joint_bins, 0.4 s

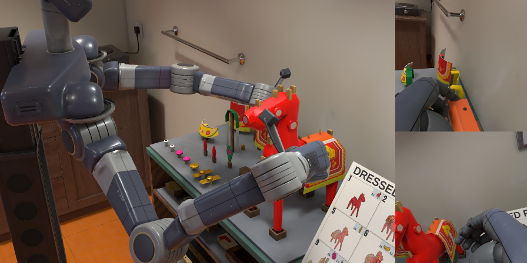R joints 62 64 -24 69 98 -96 11, 507 -379 339, 3 86 -51, 99 4 13, 29, tips 15 25 124, 21 69 125, 4 69 125, -12 70 122, -28 72 109. L joints -3 82 -82 47 25 -109 162, 678 124 196, 68 20 -71, 29 -96 0, 52, tips 15 -1 125, 15 -92 126, 6 -45 63, -10 -41 56, -22 -41 51. Torso joints 512. Base. Camera 134 -1200 832, 18 88 -44, 98 -21 -4

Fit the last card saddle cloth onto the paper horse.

128 128 128 128 128 128 128 78 128 128 128 128 128 128 128 128 128 128 128 128 128 128 128 146 136 124 180 141 128 103 99 128 128 128 128 128 128 128 128 128 128 127 127 128 127 128 128 128 128 128
